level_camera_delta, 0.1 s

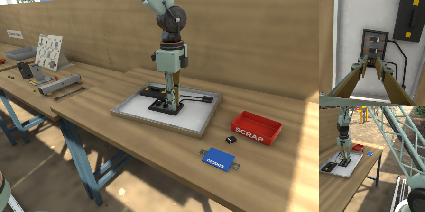R 35 415 726, 0 100 0, 47 0 88, 28. Camera 457, -3 51 86, 100 7 0

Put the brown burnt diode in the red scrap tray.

R500491500500500500472
